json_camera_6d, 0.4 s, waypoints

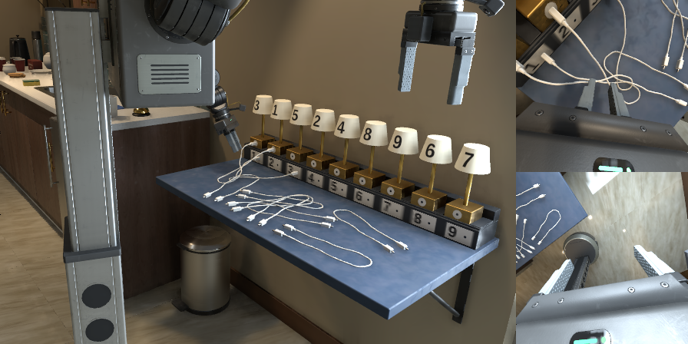R 277 -133 751, -3 94 33, 35 32 -88, 110. L -82 -93 1774, 40 90 16, -33 30 -89, 25. Base. Camera 604, 3 -94 -33
{"right": {"position": [0.277, -0.133, 0.751], "rotation": [0.935, -0.086, 0.343, 0.352, 0.320, -0.880], "gripper": 0.110}, "left": {"position": [-0.082, -0.093, 1.774], "rotation": [0.856, -0.301, -0.420, -0.331, 0.304, -0.893], "gripper": 0.025}, "base": [0.000, 0.000, 0.000]}

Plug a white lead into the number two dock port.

{"right": {"position": [0.277, -0.133, 0.751], "rotation": [0.935, -0.086, 0.343, 0.352, 0.320, -0.879], "gripper": 0.110}, "left": {"position": [-0.102, -0.066, 1.721], "rotation": [0.636, -0.199, -0.746, -0.717, 0.207, -0.666], "gripper": 0.025}, "base": [0.000, 0.000, 0.000]}
